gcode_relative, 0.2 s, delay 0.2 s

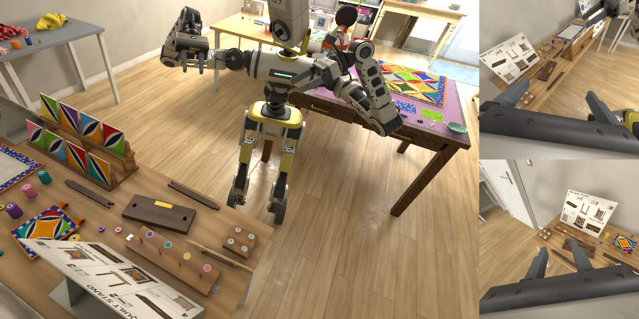R 370 -297 1268, 79 32 -53, 46 -87 16, 44. L 362 58 1277, 33 -78 -53, -94 -23 -25, 110. Base. Camera 1167 19 1659, -72 -11 -69, -23 97 8

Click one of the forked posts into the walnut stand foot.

T1 G91 G1 X21.1 Y-3.7 Z-41.0 A-2.3 B3.8 C6.0 S44.3
